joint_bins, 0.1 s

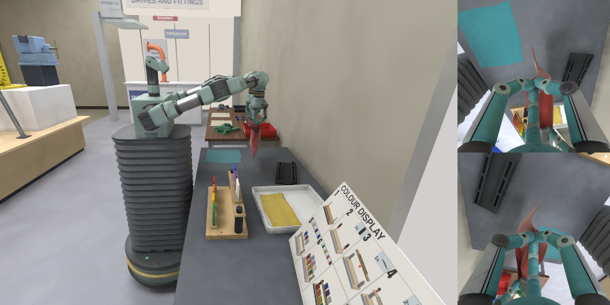R joints 114 9 -106 52 -103 117 19, 609 -85 303, -1 1 -100, -96 29 1, 0, tips 0 -7 144, 5 5 144, -9 4 143. L joints 111 9 -100 52 -111 121 17, 608 77 302, 0 -1 -100, 96 27 0, 4, tips 0 10 145, 4 -4 143, -12 -7 144. Torso joints 340. Base. Camera 330 -1318 617, 9 93 -37, 100 -9 1

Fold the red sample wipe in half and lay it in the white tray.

128 128 128 128 128 128 128 8 128 128 128 128 128 128 128 128 128 128 128 128 128 128 128 128 4 128 128 128 128 128 128 128 128 128 128 128 104 128
